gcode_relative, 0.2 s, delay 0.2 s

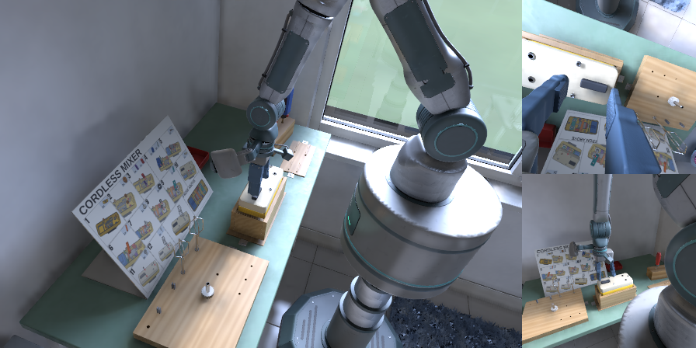R 444 34 954, 0 7 -100, 12 99 7, 62. Base. Camera 351 767 1661, 8 -75 -66, -97 -20 10

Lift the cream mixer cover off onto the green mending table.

G91 G1 X0.0 Y0.0 Z-14.1
